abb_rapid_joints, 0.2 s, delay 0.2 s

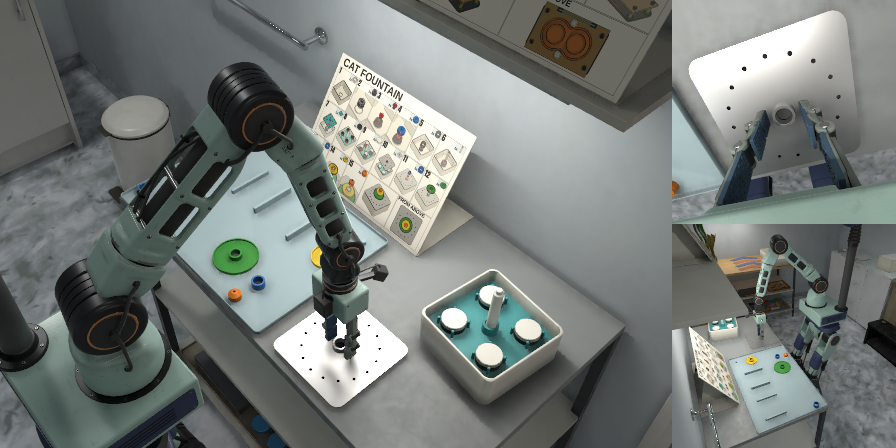R joints 12 41 -2 123 4 16 -14, 409 -91 33, 0 0 -100, -5 -100 0, 46. Torso joints 416. Base. Camera -137 -694 1205, 46 52 -72, 74 -67 -1
MoveAbsJ [11.7,40.9,-1.9,123.3,3.9,15.8,-14.3], vmax, fine, tool0;
g_MoveTo 45.5;
Set_torso [416.2];
Set_base [0.0,0.0,0.0];

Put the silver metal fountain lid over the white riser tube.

MoveAbsJ [11.7,40.7,-1.9,123.4,3.9,15.9,-14.3], vmax, fine, tool0;
g_MoveTo 20.5;
Set_base [0.0,0.1,0.0];
